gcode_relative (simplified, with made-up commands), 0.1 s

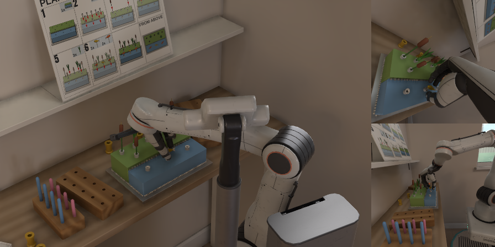R 474 72 110, -3 -32 -95, 93 -35 9, 28, tips 21 42 176, 33 91 178, 9 91 178, -14 57 91, -31 56 82. Base. Camera -924 670 1292, 74 -35 -58, -43 -90 0

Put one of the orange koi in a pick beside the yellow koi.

G91 G1 X0.3 Y0.6 Z0.6
